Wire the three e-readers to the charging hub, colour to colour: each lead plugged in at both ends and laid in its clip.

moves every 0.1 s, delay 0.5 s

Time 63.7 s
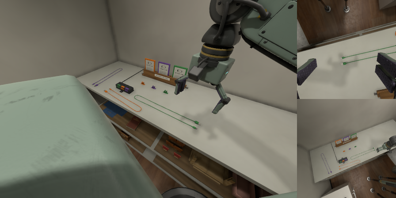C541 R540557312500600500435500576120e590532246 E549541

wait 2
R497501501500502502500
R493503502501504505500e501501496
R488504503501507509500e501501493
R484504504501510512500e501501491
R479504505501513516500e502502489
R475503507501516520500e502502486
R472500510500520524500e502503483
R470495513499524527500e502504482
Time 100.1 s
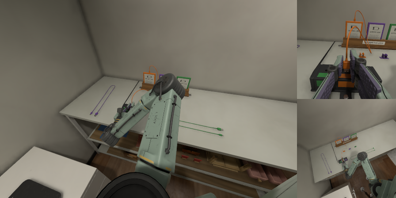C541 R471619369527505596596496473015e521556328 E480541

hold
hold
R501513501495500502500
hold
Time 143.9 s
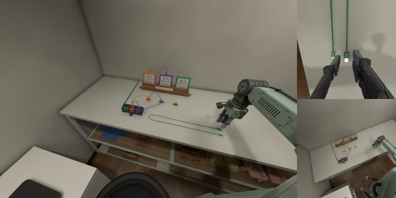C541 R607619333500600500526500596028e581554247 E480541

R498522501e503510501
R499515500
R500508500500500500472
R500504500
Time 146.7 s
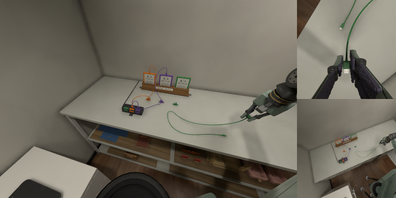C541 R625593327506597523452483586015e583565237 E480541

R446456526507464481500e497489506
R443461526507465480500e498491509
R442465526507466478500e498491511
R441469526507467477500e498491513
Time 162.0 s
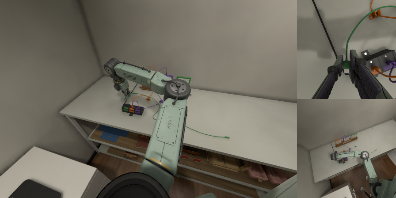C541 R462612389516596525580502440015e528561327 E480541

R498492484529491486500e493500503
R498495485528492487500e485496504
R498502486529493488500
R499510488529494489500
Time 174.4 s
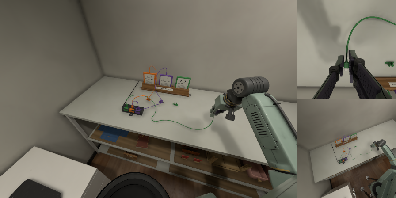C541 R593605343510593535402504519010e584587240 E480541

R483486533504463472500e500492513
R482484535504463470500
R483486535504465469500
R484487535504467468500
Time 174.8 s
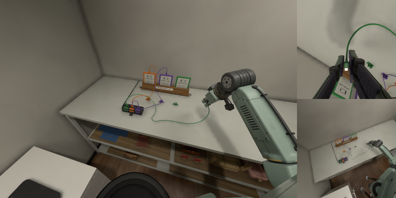C541 R586598354513587547409530471010e585584244 E480541

R485487536503468466500e498488516
R486489536503469465500e498487514
R487490538502470464500e497487517
R489491539502471463500e496486518
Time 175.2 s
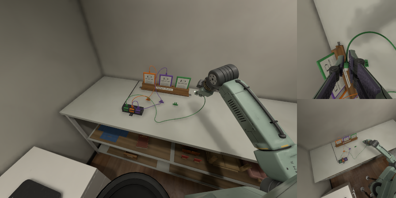C541 R578590370517576562462563433010e584581251 E480541

R491493540502473462500e495485519
R492494540502475461500
R495497540502477460500
R497499540501478458500
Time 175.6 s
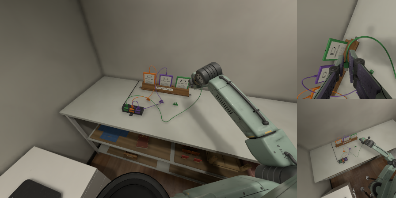C541 R571585385520564574528568433010e584576258 E480541

R500502538501481460500
R503502535501484463500
R505504531501488470500
R505505524500492480500
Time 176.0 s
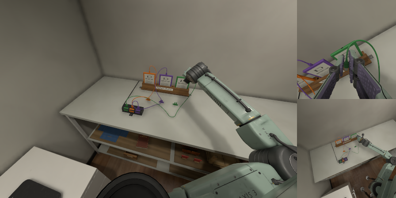C541 R567582402522551583581538455010e582570266 E480541

R504504513500496490500
hold
R502500500
hold
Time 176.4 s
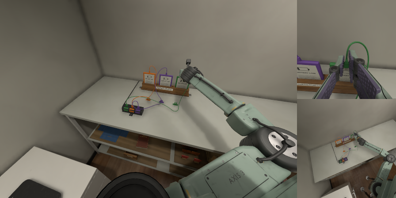C541 R567583418524537590597487479010e578566275 E480541

R501501500
R502503499500501500500
R504505499
R504506499
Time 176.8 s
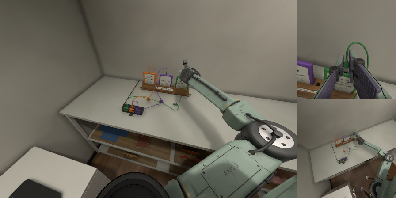C541 R568584423524534591595475484010e576565280 E480541

R503505499
R501503500
R500502500
R498502501
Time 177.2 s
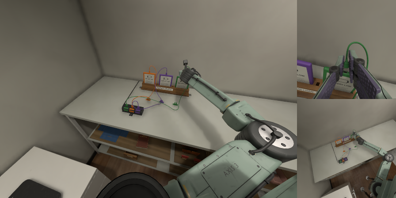C541 R569584423525534591595475484010e576565279 E480541

hold
R497502501501500500500
R497502500503500499500
R497502499508501501500
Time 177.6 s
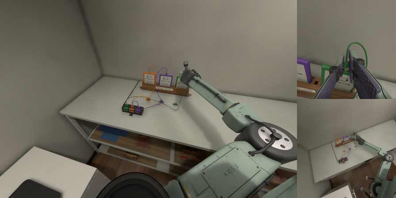C541 R570586422525534591595475483010e577567279 E480541

R498502497513501503500
R500503496517501504500
R501504496518502505500
R501504496517502507500
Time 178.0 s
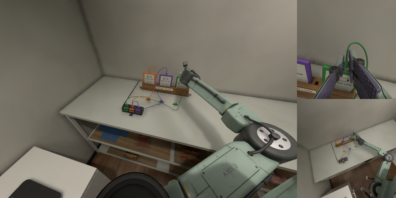C541 R569586423525533591595475483010e577568279 E480541

R502504497515501509500
R502505497511500508500
R502505498506500506500
R502504499502500504500
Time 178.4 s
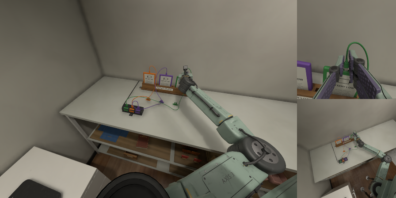C541 R569587421526516595596482477010e579582277 E480541

hold
hold
R501508501
R501512501497500501500
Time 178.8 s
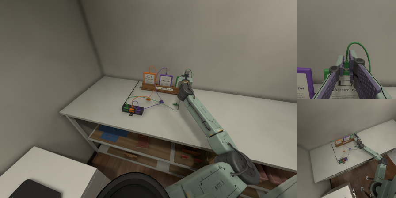C541 R569587420527500596596496473010e576603275 E480541

R501515502494500502500
R501517502492500502500
R501514502
hold
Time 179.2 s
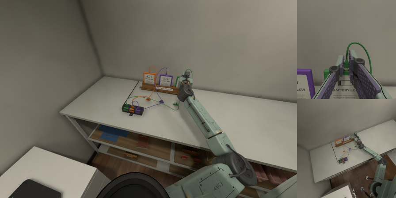C541 R570587420526499596596499474010e575606275 E480541

R501515502496501502500
hold
hold
R501508501500500501500
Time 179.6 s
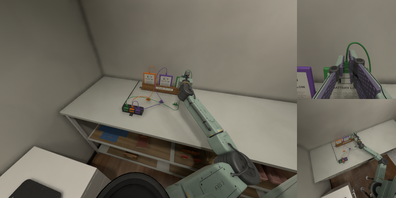C541 R570589420526503597597498474010e576604275 E480541

R501502500503500500518
R501500500
R501500499500500500500
R501500499
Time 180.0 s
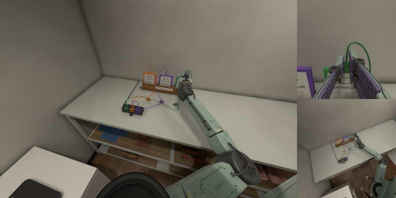C541 R570589420526503596596498474010e576603276 E480541

hold
hold
R499499499500500500494
R498492493498500501500
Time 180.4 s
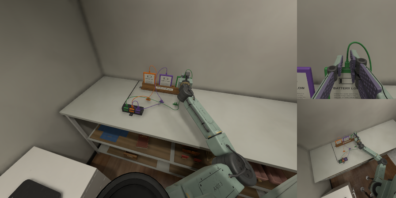C541 R570588420526499596596499474020e575606274 E480541

R496488486494500502500
R493492477484500505500
R491505470473501509500
R490513467467501510500
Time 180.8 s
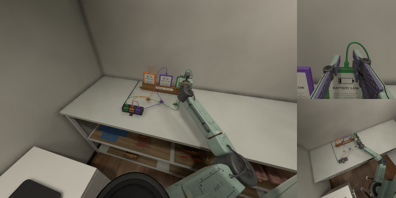C541 R570589420526500597596499474028e576606274 E480541

R490518467466501511500
R490520467465501511500e495444499
R489520467465500511500e492459506
R489520468465500511500e490470514
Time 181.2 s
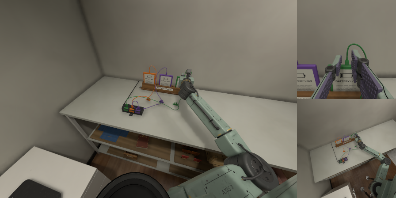C541 R568586413526515595597500474022e579595271 E480541

R489521469466501511500e489479520
R489521470466501511500e488486526
R489521469466501510500
R490521471467501509500
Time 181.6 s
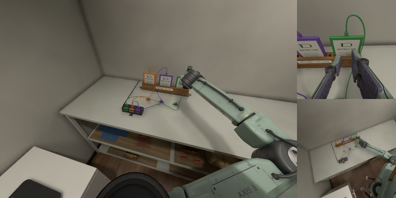C541 R564593399522560577596501472022e581566267 E480541

R491521473469502508500
R493519480477502506500
R495516486486501504500
R498510492493500502500
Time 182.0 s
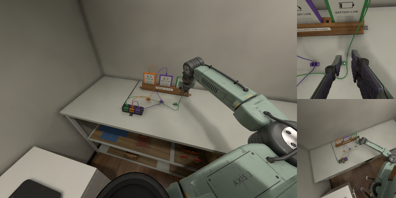C541 R559602386511591540595502470022e577557273 E480541

hold
hold
R501511504500499500500e499503503
R503524508500497500500e499509506
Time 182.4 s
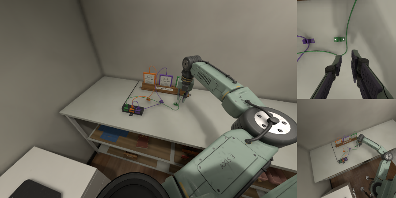C541 R556610376501600504595500467022e572557284 E480541

R504535511500495500500e499517509
R504538511500495500500e499520510
R503532507e500517506
R501523503e501512502
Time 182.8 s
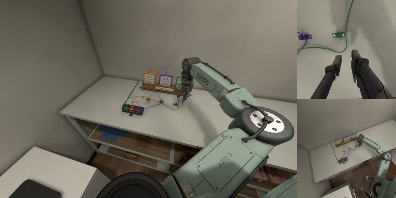C541 R556611375500600500595500468022e572559286 E480541

R500515501e501507500
R500509500500500500478
R500504500
R500502500
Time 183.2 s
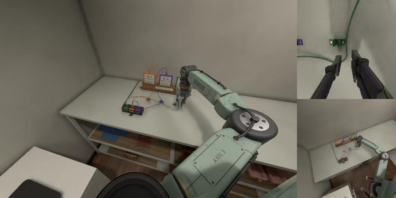C541 R557625379500600499596500474022e571564289 E480541

hold
hold
hold
hold
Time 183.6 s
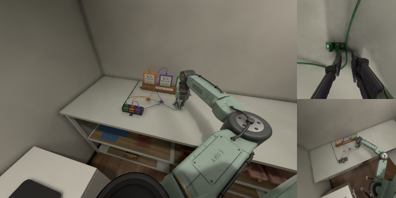C541 R557631379500600500596500474022e572568290 E480541

hold
hold
hold
R499492500
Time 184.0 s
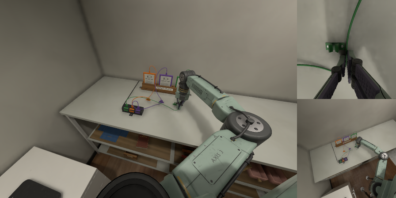C541 R557631379500600500596500474003e572568290 E480541

R496483499
R491476497
R486475495
R485484495500499500500e499489498
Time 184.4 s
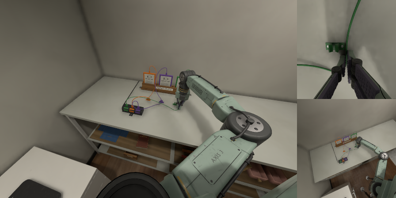C541 R557631379500600500596500474003e572568290 E480541

R488493495e500494498
R494500497e500498499
hold
hold
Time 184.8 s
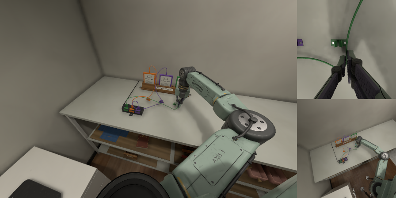C541 R555624378500600500596500473003e571566290 E480541

hold
R501503503500498500500
R502506506500496500500
R502509508500495500500
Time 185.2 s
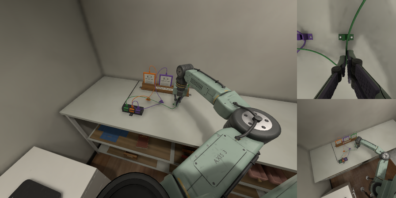C541 R551621377500600500597500474003e571562289 E480541

R502511508500496500500
R502514505
R501515502
R500514500
R500511499
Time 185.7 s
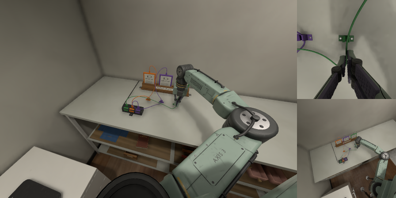C541 R551622378500600500597500477003e571563290 E480541

R500506499
R501502500500498500500e500497499
R504500499500490500500
R507500498500483500500
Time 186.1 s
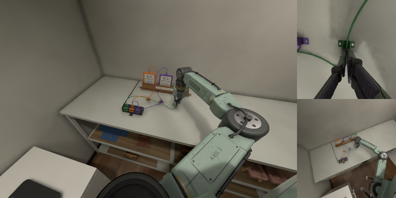C541 R552627380500600500598500480003e570567292 E480541

R506500498500486500500
R503500499500494500525
hold
R500500500
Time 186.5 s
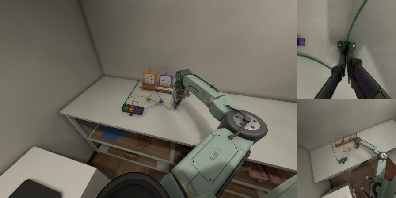C541 R552630380500600500598500481003e571568292 E480541

hold
hold
hold
hold
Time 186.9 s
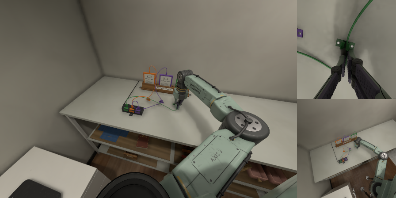C541 R554631380500600500600500498006e571569291 E480541

hold
R500488498
R499475497
R498458495e499477493
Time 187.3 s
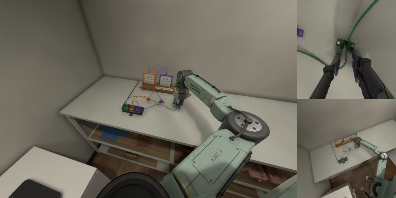C541 R554630380500600500600500498027e571568291 E480541

R497447494502502500500e498470493
R496438494505510499500e499467487
R495439495507516499500e499469484
R493449496507514499500e498473488
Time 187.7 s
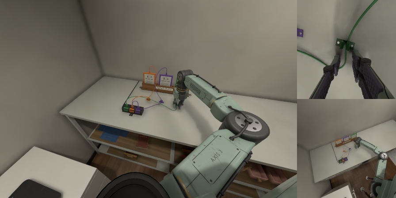C541 R554629379500600500600500498028e571568290 E480541

R493464498505509500500e497481493
R495483500502504500500
R498495501
hold
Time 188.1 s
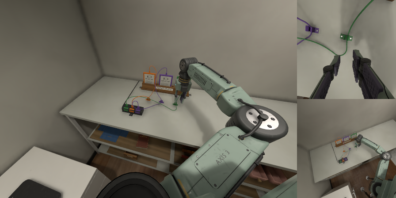C541 R553609377501600503600500492028e571557287 E480541

R500500500
hold
hold
hold
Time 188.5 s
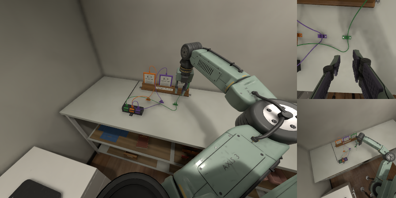C541 R550593376503599511597500478028e570549283 E480541

hold
hold
hold
hold
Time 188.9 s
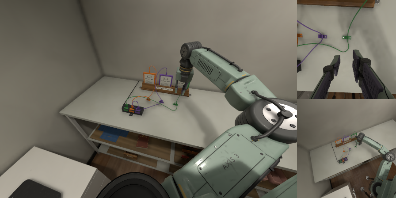C541 R550593376503599510597500478028e570549283 E480541

hold
hold
hold
hold
